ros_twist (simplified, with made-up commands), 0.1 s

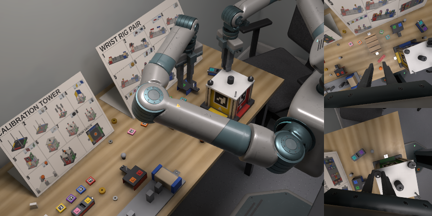R 519 -184 160, 0 0 -100, -91 41 0, 24. L 541 101 258, 0 0 -100, -24 -97 0, 34. Base. Camera -118 1027 1275, 45 -54 -71, -78 -62 -3

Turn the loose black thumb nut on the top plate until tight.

right_twist: {linear: {x: 0.000, y: 0.000, z: 0.000}, angular: {x: 0.00, y: 0.00, z: -2.17}}
right_gripper: {position: 0.013}
left_twist: {linear: {x: 0.000, y: 0.000, z: 0.000}, angular: {x: 0.00, y: 0.00, z: 0.00}}
left_gripper: {position: 0.034}
cmd_vel: {linear: {x: 0.000, y: 0.000}, angular: {z: 0.00}}
